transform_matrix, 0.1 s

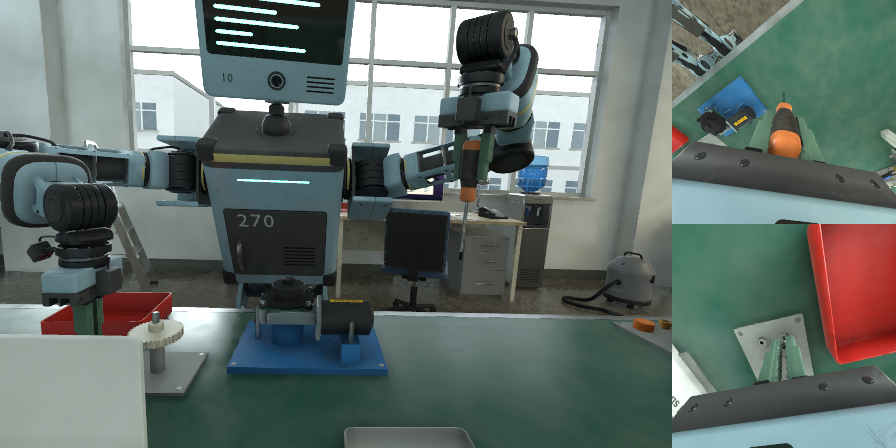R 474 -244 47, 0 0 -100, -100 2 0, 8. L 430 362 329, -1 -1 -100, 72 69 -1, 29. Base. Camera 995 108 318, -99 6 -15, 5 100 4
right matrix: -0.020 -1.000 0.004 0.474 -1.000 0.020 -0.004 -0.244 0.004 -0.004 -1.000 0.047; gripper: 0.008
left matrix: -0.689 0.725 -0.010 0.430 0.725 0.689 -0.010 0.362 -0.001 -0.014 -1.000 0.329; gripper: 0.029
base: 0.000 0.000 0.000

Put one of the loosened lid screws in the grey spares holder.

right matrix: -0.020 -1.000 0.005 0.474 -1.000 0.020 -0.003 -0.244 0.003 -0.005 -1.000 0.042; gripper: 0.000
left gripper: 0.000
